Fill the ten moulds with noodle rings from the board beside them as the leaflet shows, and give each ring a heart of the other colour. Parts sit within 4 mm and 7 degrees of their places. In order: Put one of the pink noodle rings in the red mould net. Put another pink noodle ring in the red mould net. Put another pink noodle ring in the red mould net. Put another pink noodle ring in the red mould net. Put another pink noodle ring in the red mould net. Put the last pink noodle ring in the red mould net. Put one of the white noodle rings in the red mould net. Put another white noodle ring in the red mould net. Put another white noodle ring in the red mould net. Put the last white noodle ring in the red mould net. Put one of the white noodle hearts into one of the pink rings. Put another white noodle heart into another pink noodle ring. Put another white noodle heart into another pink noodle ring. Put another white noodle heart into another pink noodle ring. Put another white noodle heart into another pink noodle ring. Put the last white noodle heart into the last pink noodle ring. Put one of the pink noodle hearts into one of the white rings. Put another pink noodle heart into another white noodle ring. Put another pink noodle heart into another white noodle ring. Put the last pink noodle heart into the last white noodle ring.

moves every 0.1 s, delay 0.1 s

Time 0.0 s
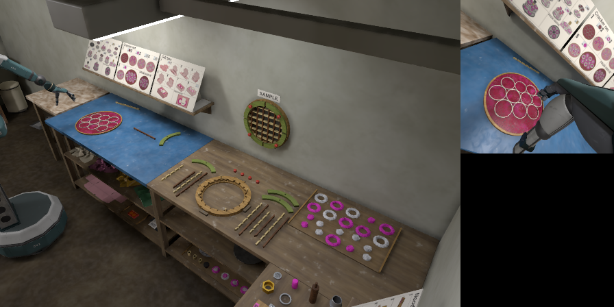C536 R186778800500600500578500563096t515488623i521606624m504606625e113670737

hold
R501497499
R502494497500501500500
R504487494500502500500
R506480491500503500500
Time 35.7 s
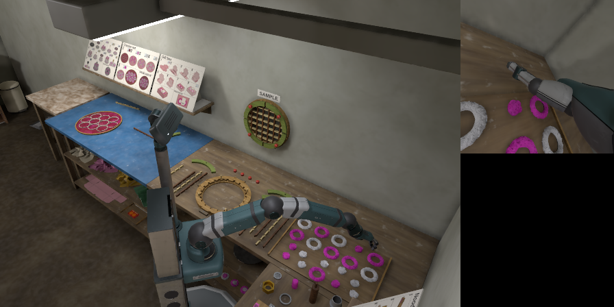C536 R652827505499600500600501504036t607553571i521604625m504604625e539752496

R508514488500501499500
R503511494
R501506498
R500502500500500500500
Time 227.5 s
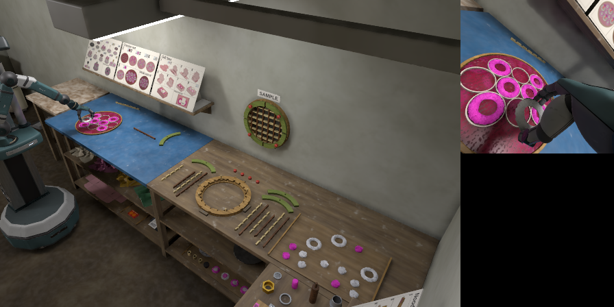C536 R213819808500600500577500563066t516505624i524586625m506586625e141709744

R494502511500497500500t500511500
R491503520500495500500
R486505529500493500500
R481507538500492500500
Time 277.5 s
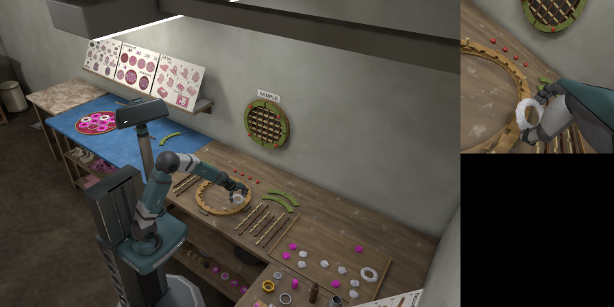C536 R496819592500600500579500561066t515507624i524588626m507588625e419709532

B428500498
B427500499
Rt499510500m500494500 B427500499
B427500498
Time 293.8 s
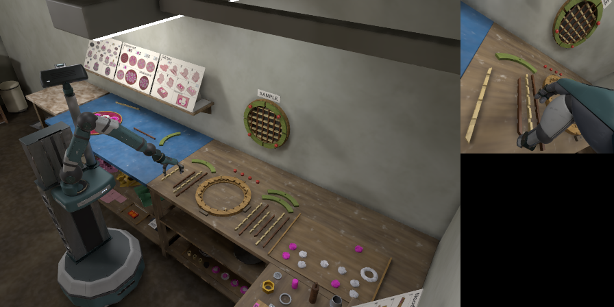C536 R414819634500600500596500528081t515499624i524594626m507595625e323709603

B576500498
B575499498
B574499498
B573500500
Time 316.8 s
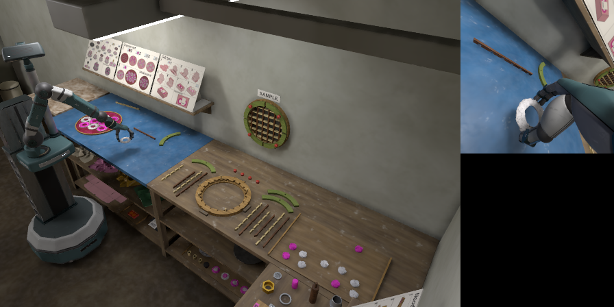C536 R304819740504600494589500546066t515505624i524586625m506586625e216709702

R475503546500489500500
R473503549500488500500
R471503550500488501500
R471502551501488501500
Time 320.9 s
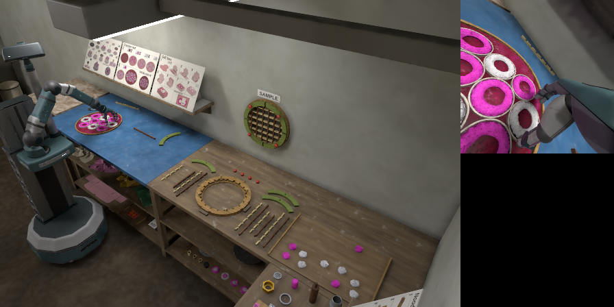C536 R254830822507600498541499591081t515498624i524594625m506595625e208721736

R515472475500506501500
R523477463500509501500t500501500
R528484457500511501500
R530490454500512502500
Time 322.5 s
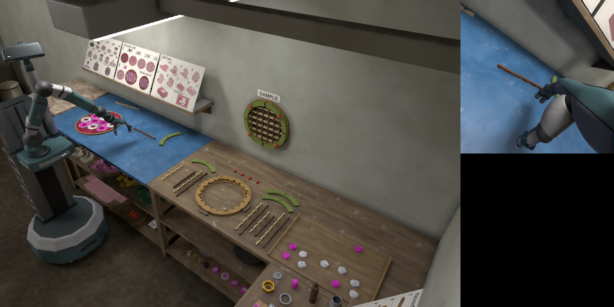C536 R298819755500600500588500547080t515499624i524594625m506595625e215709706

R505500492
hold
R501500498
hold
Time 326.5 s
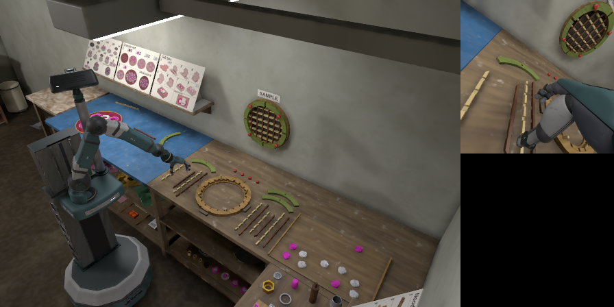C536 R420819639500600500591500542080t515499624i524594625m506595625e334709595

B574501504
B572501504
B571500502
B570500501
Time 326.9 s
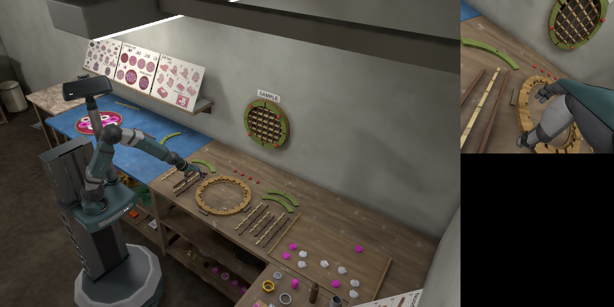C536 R444819620500600500590500543080t515499624i524594625m506595625e358709575

B568500502
B566500503
B563500503
B561500503
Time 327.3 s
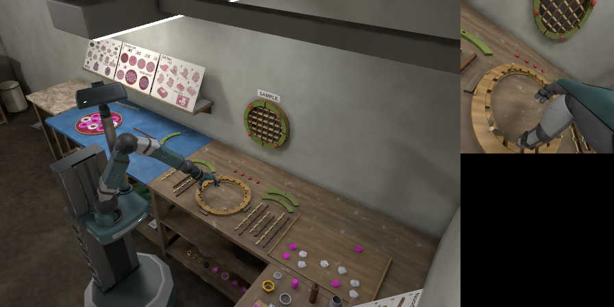C536 R465819603500600500590500544080t515499624i524594625m506595625e380709557

B558500503
B554500503
B551500503
B548500502
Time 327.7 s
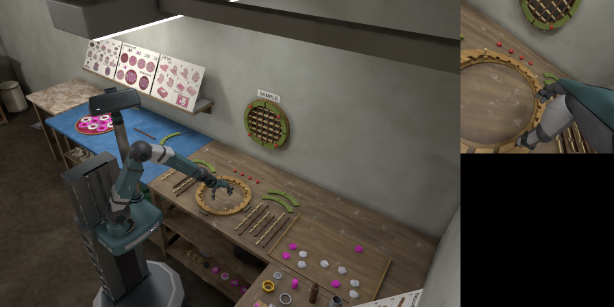C536 R483819588500600500590500545080t515499624i524594625m506595625e399709542

B545500502
B541500502
B537500502
B533500501
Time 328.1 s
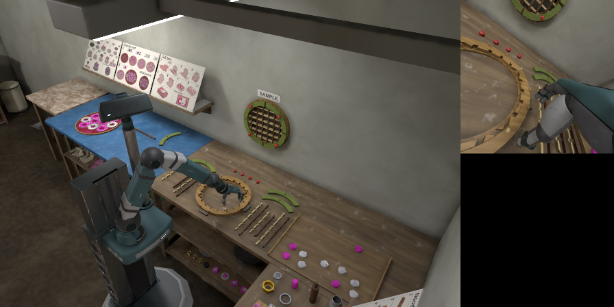C536 R497819578500600500589500545080t515499624i524594625m506595625e413709531

B529500501
B525500501
B520500501
B516500501
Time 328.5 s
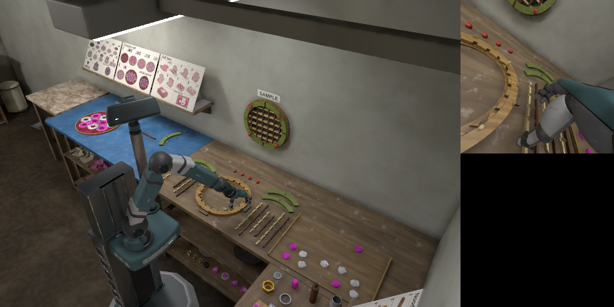C536 R506819571500600500589500545080t515499624i524594625m506595625e421709524

B512500500
B507500500
hold
hold
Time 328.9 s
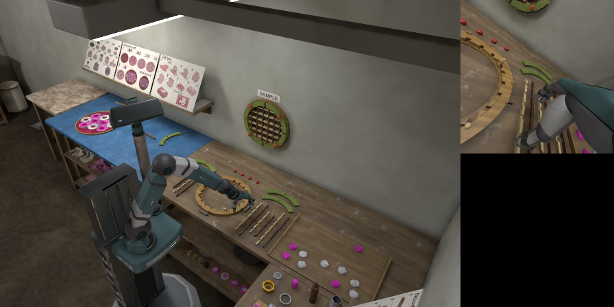C536 R508819569500600500589500546080t515499624i524594625m506595625e424709522

hold
hold
hold
Rt500499500i499502500m500494499
Rt500495500i496505500m499473491
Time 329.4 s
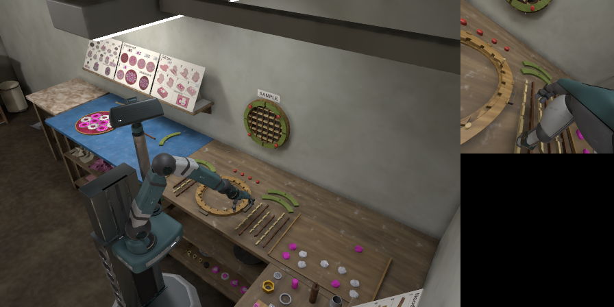C536 R508819569500600500589500545080t515499624i524595625m506594625e424709522

Rt500491499i493509499m499458474
Rt500490499i493508499m500459458
Ri495506499m500474459
Rm500490478
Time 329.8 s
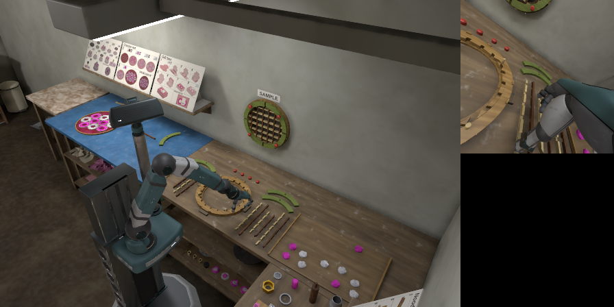C536 R508819569500600500589500545072t515490623i518604624m505549593e424709522

Rm501497490
Rm500499496
hold
R502500498t500515501i499488501m500500498
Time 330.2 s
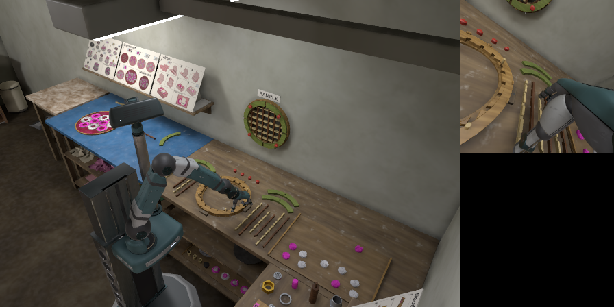C536 R508819569500600500589500545071t515488623i516604624m506543576e424709522

R505501495500501500500t500516500i499487501
R511502489500503500500t500514499i500488500
R518502481500505500500t500509493i500490490
R525503474500507500500t500511486i500488484
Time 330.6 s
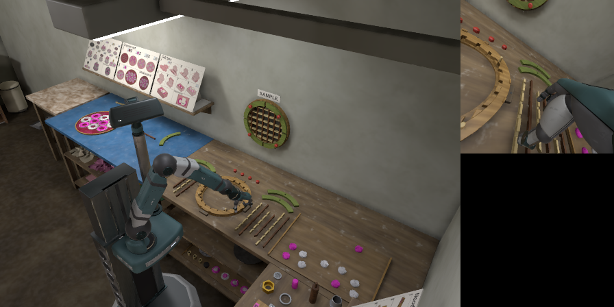C536 R512819566500600500590500543048t515504623i515590625m506543575e427710521

R531505467500509500500t501511485i501490484
R535505462500509500500t500505497i500499499m500500499
R537505460500509500500t500501497i501499496m501500500
R538505459500509500500t500500499i500499499
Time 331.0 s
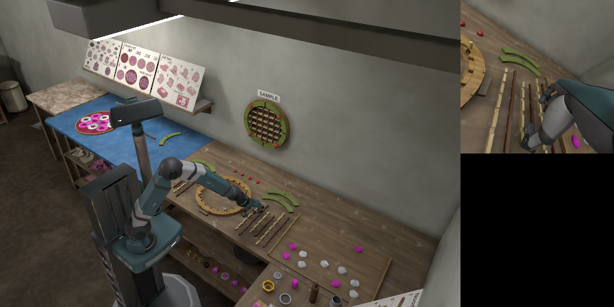C536 R528821550499600500596501529033t516514612i516580613m506544574e435715518

R538506459500509499500t500504496i501495496m500500498
R538506459500509499500t500506498i500495499m500500497
R537505459500508499500t499498501i499501500m499500500
R537505459500508499500t500499500i500499498m500500501
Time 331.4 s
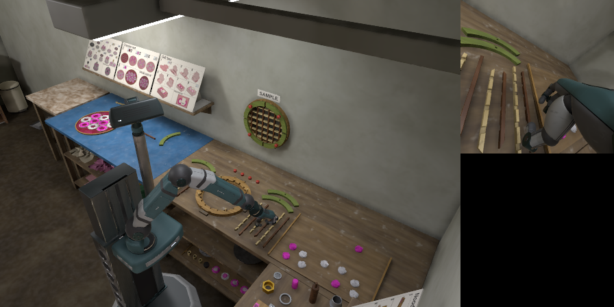C536 R542824536499600500598501517026t516518609i516575609m506544572e445721513

R538505459500507500500t500498498i500503499m500500502
R538505459499507500500
R537506459500507499500
R536507460500506499500
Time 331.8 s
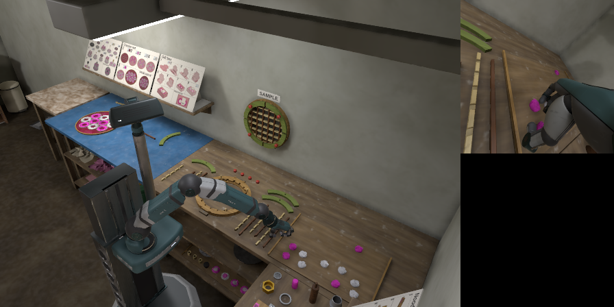C536 R559826519499600500600501507029t516516607i516578608m506543574e455732507

R535507462500506499500
R532508466500505499500
R525509472500504499500
R518509480
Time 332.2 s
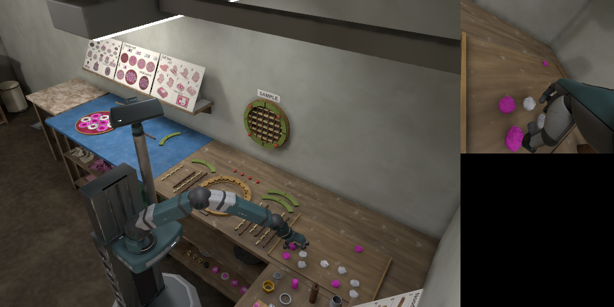C536 R574829505499600500600501498029t516516607i516578608m506543574e464745502

R511508488500501499500
R505506493500501499500
R502503497
hold
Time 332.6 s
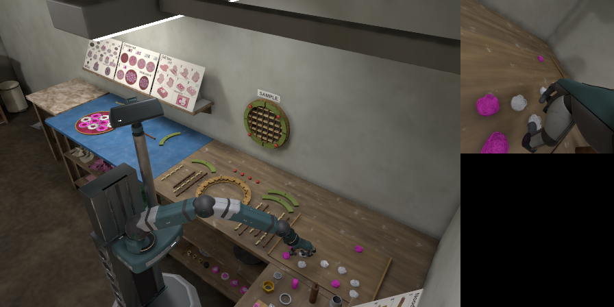C536 R578833500500600500600500496029t516516607i516578608m506543574e466750501

R500500500
hold
R500500498
R500501496
R500504494500501500500
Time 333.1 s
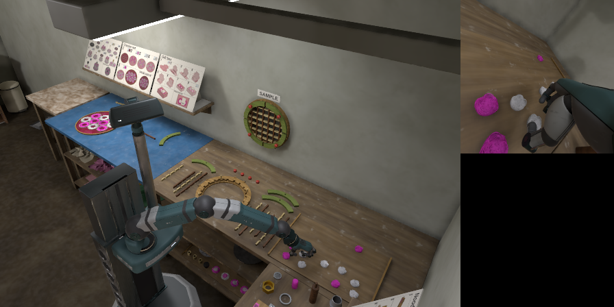C536 R578833499500600500600500496029t516516607i516578608m506543574e466750500

R500507492
R500510490500501500500
R500513490500502500500
R500515492
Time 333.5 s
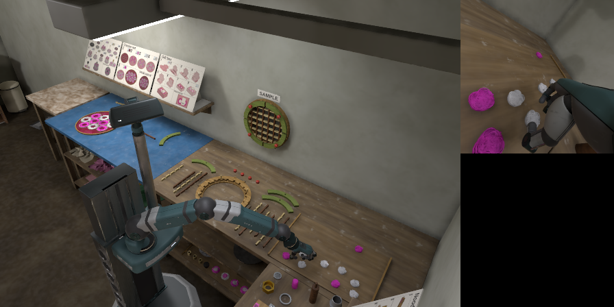C536 R578836496500600500600500494029t516516607i516578608m506543574e467752499

R500514495
R500511497
R500508498
R500504499
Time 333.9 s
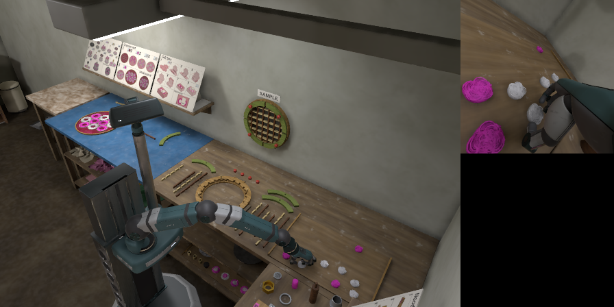C536 R578842494500600500600500493029t516516607i516578608m506543574e468755498

hold
hold
Rt501506499i500496499
hold
Ri501495500
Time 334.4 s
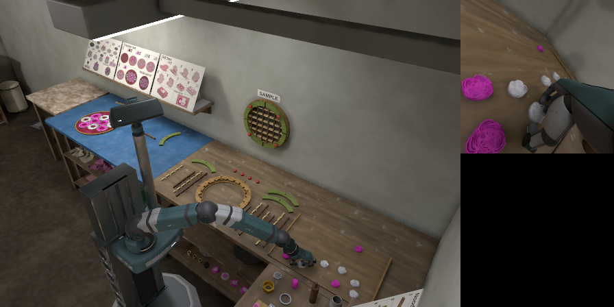C536 R578843494500600500600500493024t516520607i516575607m506543574e468755498

Ri500495501
Rt500497500i500500501
Rt500499500i500499499m500500499
Rt500503499i501497498m500500497
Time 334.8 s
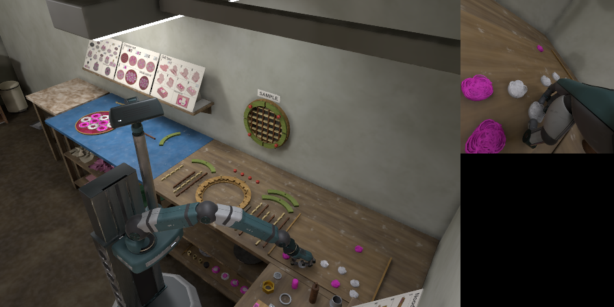C536 R578843494500600500600500493024t517520606i516573608m506543574e468755498

Rt500506499i501494498
R500498500m500500497
R500492500t501505499i501494499m500500497
R498485502t501506499m500500497
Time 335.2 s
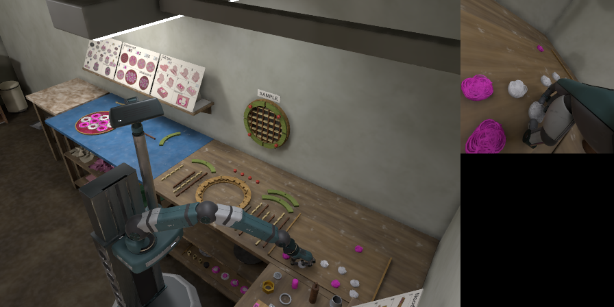C536 R578842494500600500600500493021t516522606i517571607m506544571e468754498

R494477506500499500500m500500497
R487473514500498500500m500500497
R477475525500497500500
R470479534500495500500m500500497
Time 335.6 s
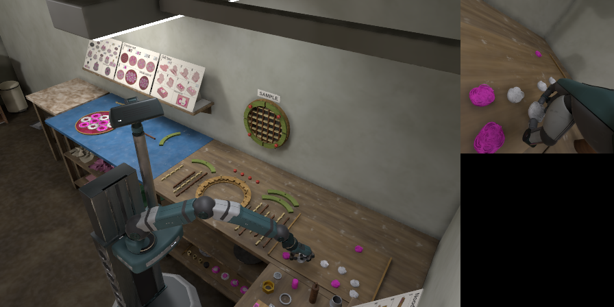C536 R574832498500600500600500495020t517522606i517571607m506544567e463743501

R467484538500494501500
R465489539500494501500
R464493540500493501500m500501498
R464494541500493501500
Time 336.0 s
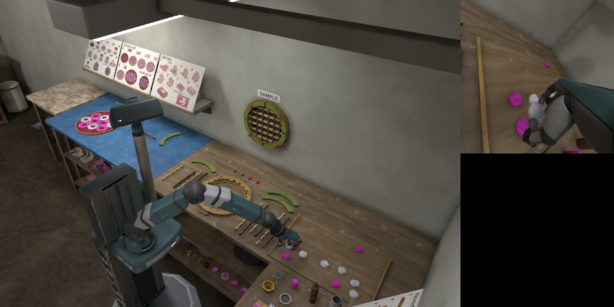C536 R559826514500600500600500504020t517522606i517571607m506544565e452728507

R465494542500493501500
R465495542500493501500
R464495542500492501500
R464495541500492501500
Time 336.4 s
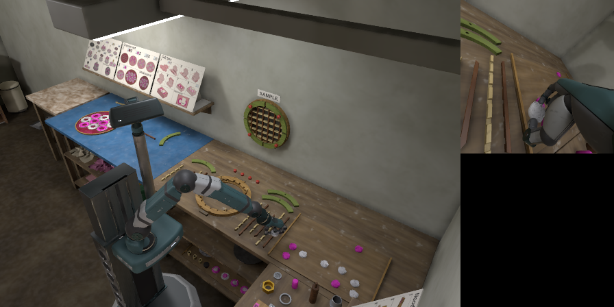C536 R544824531500600500599500515021t517522606i517571607m506545563e443720513

R464495541500492500500
R464495542500491500500
R464495542500491501500
R465495541500491501500
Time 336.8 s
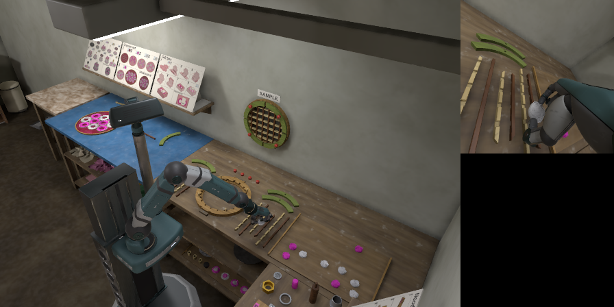C536 R528821547501600500596499528021t517522606i517571607m506545563e433713517

R466495540500491501500
R469495537500491501500
R474496531500493500500
R481497523501495500500
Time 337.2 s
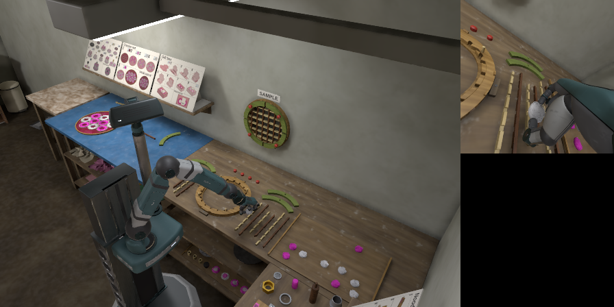C536 R513819564500600500591500541021t517522606i517571607m506545563e426710521

R487498516500496501500
R492499511
hold
hold
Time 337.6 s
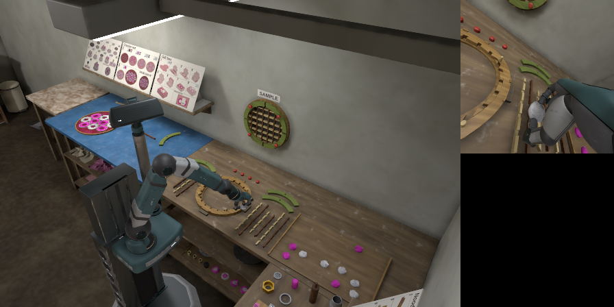C536 R509819568500600500589501545021t517522606i517571607m506545563e424709522

hold
hold
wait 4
B497500500
B493500501
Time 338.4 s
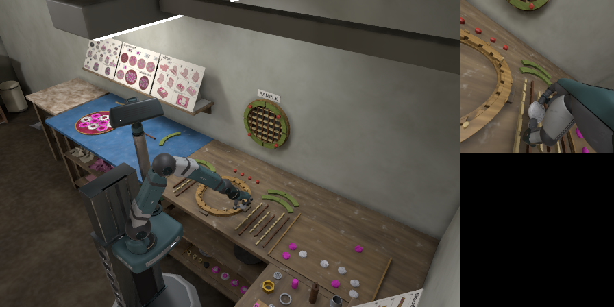C536 R509819568499600500589501545021t517522606i517571607m506545563e424709522

R499499501 B489500501
B486500500
R500500500 B483500500
B479500500
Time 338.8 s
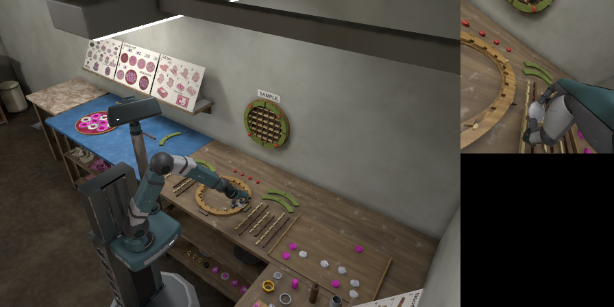C536 R504819572499600500589501545021t517522606i517571607m506545563e420709526

B475500501
R499499500500500499500 B471500501
R500500500 B468500501
B465500501
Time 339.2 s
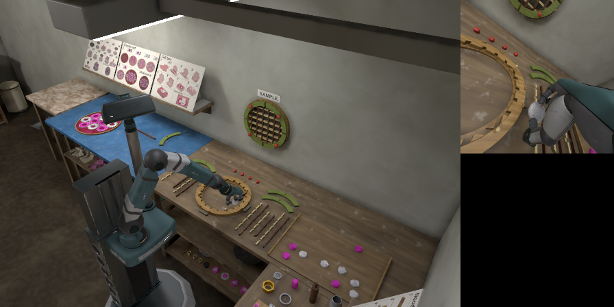C536 R496819579500600500589500545021t517522606i517571607m506545563e410709533

R500500500 B461500501
B458500501
B455500501
B452500501
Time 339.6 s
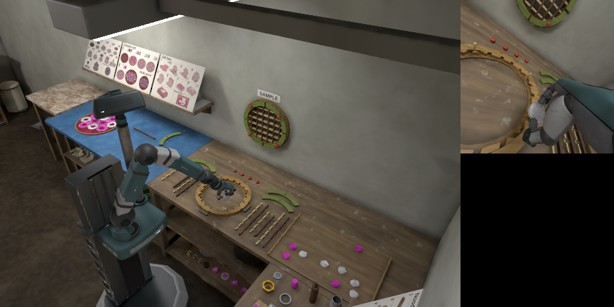C536 R482819590500600500589500545021t517522606i517571607m506545563e396709545

B449500502
B447500502
B444500502
B442500501
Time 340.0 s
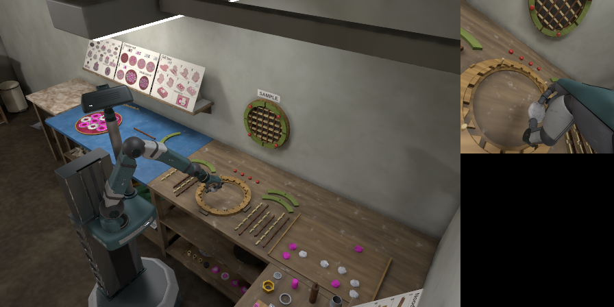C536 R464819605500600500589500546021t517522606i517571607m506545563e378709559

B439500501
B437500502
B435500502
B434500502
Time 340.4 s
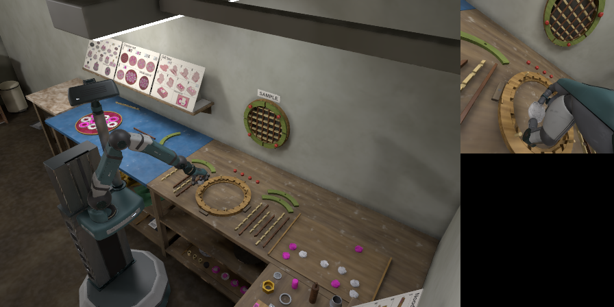C536 R440819624500600500589500546021t517522606i517571607m506545563e356709576

B431500502
B430500502
B428500502
B427500502
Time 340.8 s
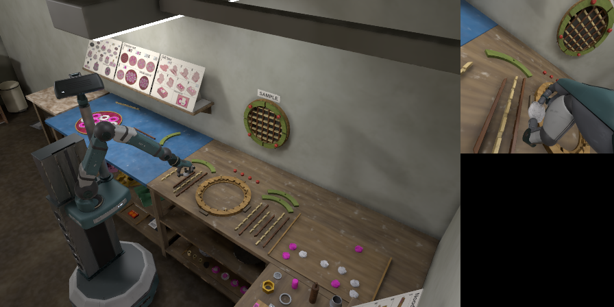C536 R419819641500600500588500547021t517522606i517571607m506545563e332709595

B426500502
B425500502
B424500502
B424500502
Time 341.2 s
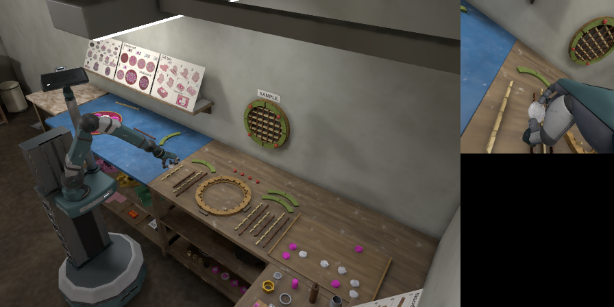C536 R393819661500600500588500547021t517522606i517571607m506545563e306709615

B424500502
B424499502
B424499503
B423500501
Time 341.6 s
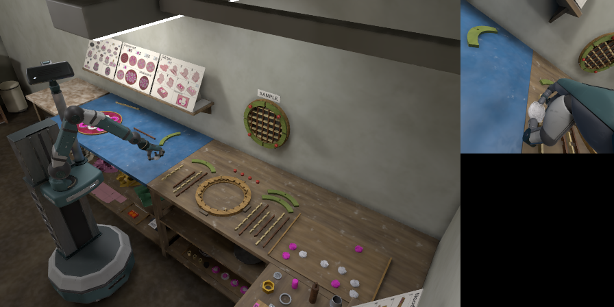C536 R362819685500600500588500548021t517522606i517571607m506545563e280709636

B424500500
B425500501
B426500502
B427500502
